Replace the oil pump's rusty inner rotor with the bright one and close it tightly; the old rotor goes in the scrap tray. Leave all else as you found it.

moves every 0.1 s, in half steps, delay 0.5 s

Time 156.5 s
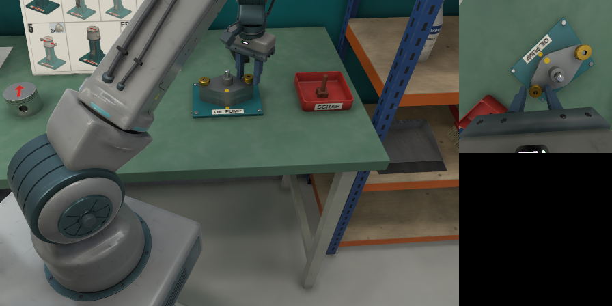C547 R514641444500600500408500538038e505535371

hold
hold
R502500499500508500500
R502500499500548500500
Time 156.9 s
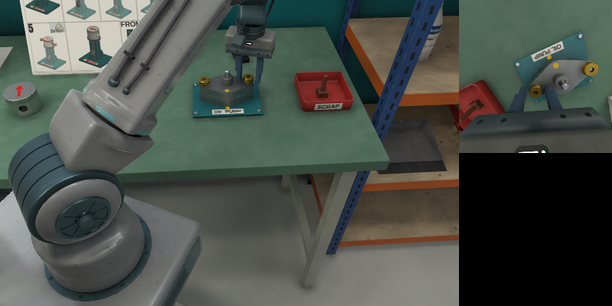C547 R514641444500600500403500526024e506536370

R502500499500590500500
R502500499500612500500
R502500499500616500500
R502500499500618500500
R502500499500618500500
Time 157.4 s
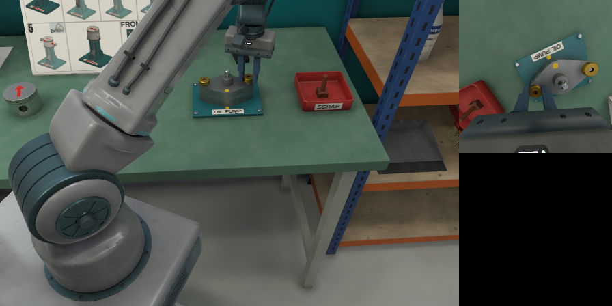C547 R514641444500600500405500530024e505535371

R502500499500618500500
R502500499500616500500
R502500499500616500500
R501500497500618500500
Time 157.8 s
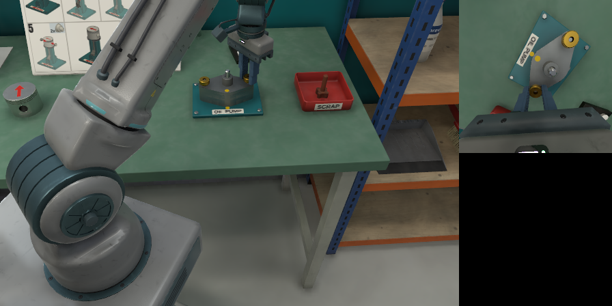C547 R514641444500600500453500588024e498532374

R501500497500618500500
R501500497498616501500
R501500497498616501500
R501500497498618501500
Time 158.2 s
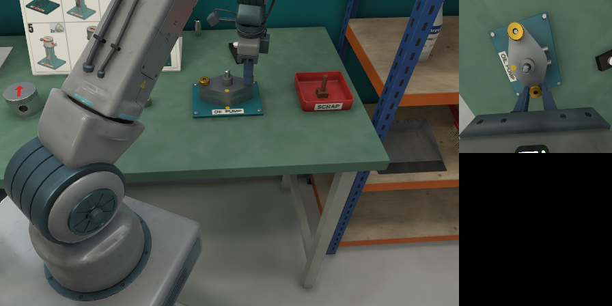C547 R513641444500600500533500594024e491530378

R501500497498618501500
R501500496500616500500
R501500496500616500500e459502521
R501500496498616501500
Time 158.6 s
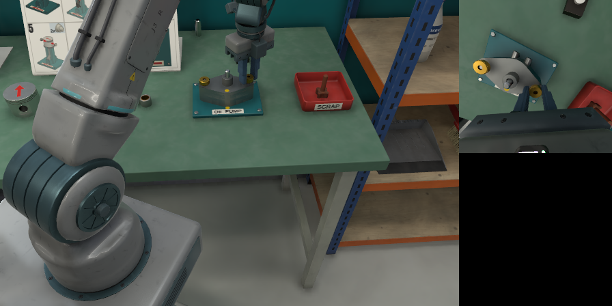C547 R513641444500600500592500539024e484529381

R501500496498618501500
R499500498500618500500
R499500498500616500500
R497500499500616500500
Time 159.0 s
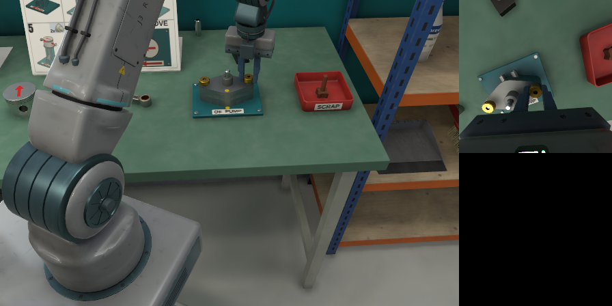C547 R514641444500600501591500459024e476529385

R497500499500616500500
R497500499500616500500
R497500499500616500500
R498500501502616499500
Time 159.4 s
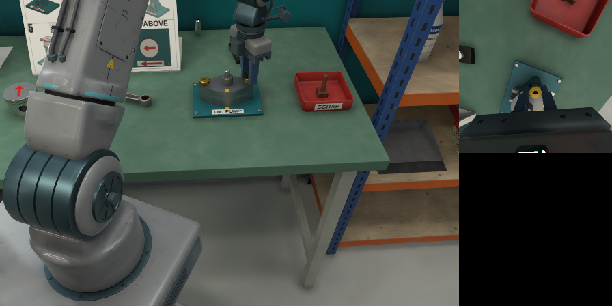C547 R514641444500600500531500405024e469530389

R498500501502618499500
R498500501502618499500
R498500501502616499500
R500500500502616499500
